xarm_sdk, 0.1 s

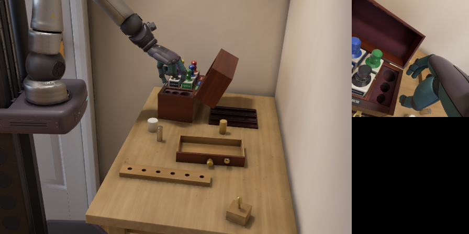R 446 165 162, 16 1 -99, 92 -35 15, 47, tips 15 16 125, 24 77 125, 6 78 125, -10 40 66, -21 39 60. Base. Camera 443 -1122 667, 1 89 -45, 100 0 3
arm.set_servo_cartesian([446.1, 164.7, 161.7, 171.4, -4.1, 69.8])
arm.set_gripper_position(415)
arm.move_thumb(15.1, 15.7, 124.7)
arm.move_index(23.7, 77.1, 125.4)
arm.move_middle(6.2, 77.9, 125.3)
arm.move_ring(-10.0, 40.3, 65.6)
arm.move_little(-21.0, 39.0, 59.6)
base.move(0.0, 0.0, 0.0)

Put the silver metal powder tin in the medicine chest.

arm.set_servo_cartesian([430.9, 112.2, 141.1, 175.0, -3.4, 59.0])
arm.set_gripper_position(363)
arm.move_thumb(15.0, 17.7, 124.7)
arm.move_index(23.7, 76.2, 125.4)
arm.move_middle(6.2, 76.9, 125.3)
arm.move_ring(-10.0, 40.3, 66.6)
arm.move_little(-22.0, 39.0, 59.6)
base.move(0.1, 0.0, 0.0)
